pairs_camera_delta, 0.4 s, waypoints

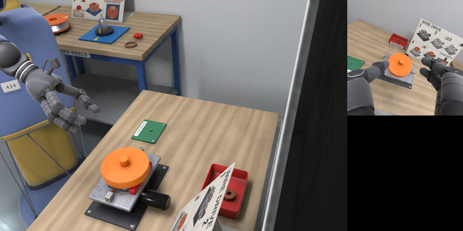R -248 -1 885, 79 61 10, -19 39 -90, 80, tips 0 -52 177, 15 50 178, -15 51 178. Base. Camera 809, -6 -79 -61

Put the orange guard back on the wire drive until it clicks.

done
